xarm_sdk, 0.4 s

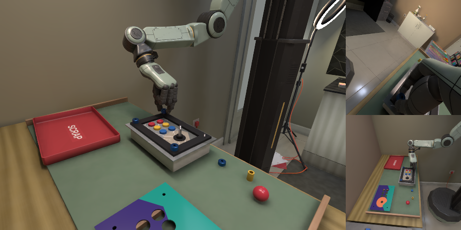R 532 220 898, 1 1 -100, -61 79 0, 7, tips 19 38 149, 21 74 150, 8 54 76, -14 51 68. Base. Camera 688 860 1166, -26 -87 -41, -96 27 3
arm.set_servo_cartesian([531.8, 219.7, 897.7, 179.8, 0.6, -142.3])
arm.set_gripper_position(50)
arm.move_thumb(19.3, 38.0, 148.8)
arm.move_index(21.1, 73.5, 150.2)
arm.move_middle(8.2, 54.3, 76.1)
arm.move_ring(-13.7, 51.3, 67.8)
base.move(0.0, 0.0, 0.0)

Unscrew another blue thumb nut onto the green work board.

arm.set_servo_cartesian([532.2, 219.7, 901.6, 179.8, 0.0, -125.2])
arm.set_gripper_position(0)
arm.move_thumb(20.2, 48.6, 145.6)
arm.move_index(22.9, 62.3, 146.7)
arm.move_middle(8.2, 53.8, 76.4)
base.move(-0.3, 0.0, 0.0)
